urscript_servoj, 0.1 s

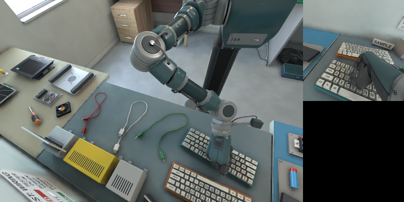R joints 93 31 -125 110 -158 57 -35, 564 -5 28, 21 42 -88, 94 -35 5, 5, tips 17 31 108, 18 60 108, 7 43 74, -10 40 66, -22 39 60. Torso joints 658. Base. Camera 726 -189 629, -55 -23 -80, -24 96 -12
servoj([1.6191, 0.5389, -2.1821, 1.9260, -2.7648, 0.9864, -0.6186])
rq_move(241)
set_thumb([0.017, 0.031, 0.108])
set_index([0.018, 0.060, 0.108])
set_middle([0.007, 0.043, 0.074])
set_ring([-0.010, 0.040, 0.066])
set_little([-0.022, 0.039, 0.060])
set_torso([0.658])
set_base([0.000, 0.000, 0.0000])

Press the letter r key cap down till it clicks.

servoj([1.6842, 0.6097, -2.1678, 2.0089, -2.7389, 0.9898, -0.6416])
rq_move(168)
set_thumb([0.014, 0.010, 0.107])
set_index([0.016, 0.076, 0.108])
